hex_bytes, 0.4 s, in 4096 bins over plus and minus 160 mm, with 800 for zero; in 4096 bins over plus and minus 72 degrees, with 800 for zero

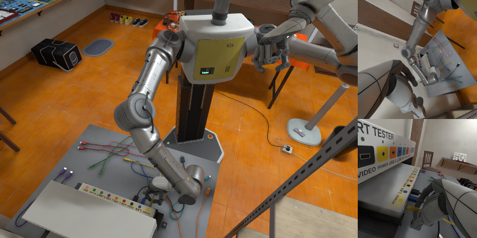R -75 871 283, -29 90 -32, -90 -14 41, 0, tips 18 41 122, 21 62 123, 7 48 68, -11 47 60. L 299 356 511, 11 86 -49, 99 -8 8, 17, tips 16 -28 122, 17 -74 124, 7 -47 80, -11 -43 71. Base. Camera 923, 3 76 65, 100 -4 0

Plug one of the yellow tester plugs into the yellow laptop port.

8197F880F800800800FFF8007F48048008008008008008008008008008028047FF800800800D81800800800800800800800800800800800800800800800
